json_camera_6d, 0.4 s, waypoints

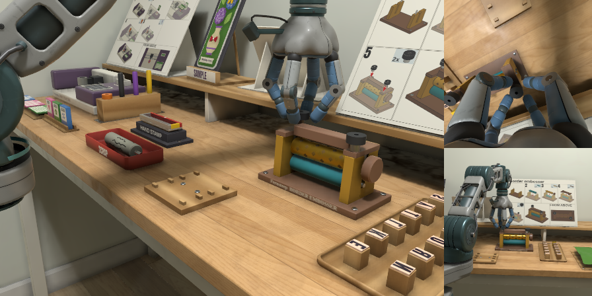R 138 -66 700, -1 95 32, 51 -27 82, 37, tips 0 -28 158, 27 0 157, 0 28 158, -28 0 158. Base. Camera 280, 1 -95 -32
{"arm": {"position": [0.138, -0.066, 0.700], "rotation": [-0.858, -0.171, 0.483, 0.513, -0.267, 0.816], "gripper": 0.037, "thumb": [0.000, -0.028, 0.158], "index": [0.027, 0.000, 0.157], "middle": [0.000, 0.028, 0.158], "ring": [-0.028, 0.000, 0.158]}, "base": [0.000, 0.000, 0.000]}

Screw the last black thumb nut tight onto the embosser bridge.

{"arm": {"position": [0.140, -0.064, 0.699], "rotation": [-0.934, 0.103, -0.342, -0.357, -0.300, 0.885], "gripper": 0.037, "thumb": [0.000, -0.028, 0.158], "index": [0.027, 0.000, 0.157], "middle": [0.000, 0.028, 0.158], "ring": [-0.028, 0.000, 0.157]}, "base": [0.000, 0.000, 0.000]}
